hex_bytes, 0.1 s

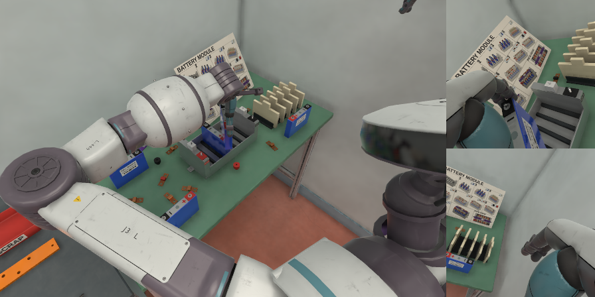R 575 304 760, 0 100 0, -50 0 87, 119, tips 21 -13 152, 30 130 154, 6 130 155. L 0 610 690, 0 100 1, 13 1 -99, 119, tips 22 25 145, 31 -139 148, 6 -138 150. Base. Camera 850, -1 75 66, 100 2 0

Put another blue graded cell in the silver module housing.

8008008008008008000008008008008008008008008008008317737FE7F780471C000800800800800800800800800800800800800
